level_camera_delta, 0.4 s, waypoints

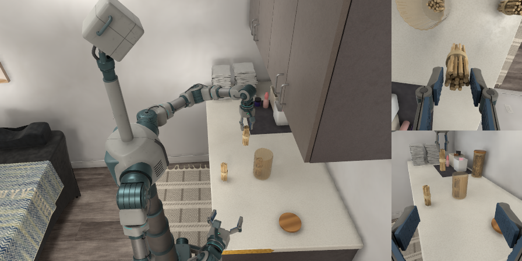R 59 986 665, 40 7 92, 92 -8 -39, 96. L 206 1000 1218, 3 100 1, -99 3 -11, 36. Base. Camera 1299, -4 64 77, 100 7 0

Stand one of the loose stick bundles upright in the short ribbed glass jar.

R500501498 L584495425503536482488 B500500500
